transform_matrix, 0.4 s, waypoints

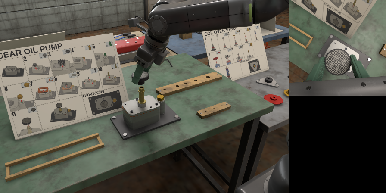R 493 271 1037, 34 22 -91, 55 -83 0, 54. Camera -122 593 1401, 74 -40 -54, -49 -87 -3
matrix: 0.764 0.550 0.336 0.493 0.502 -0.835 0.225 0.271 0.405 -0.003 -0.915 1.037; gripper: 0.054

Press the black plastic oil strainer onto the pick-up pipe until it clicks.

matrix: 0.770 0.540 0.340 0.497 0.492 -0.842 0.222 0.265 0.406 -0.003 -0.914 1.028; gripper: 0.045
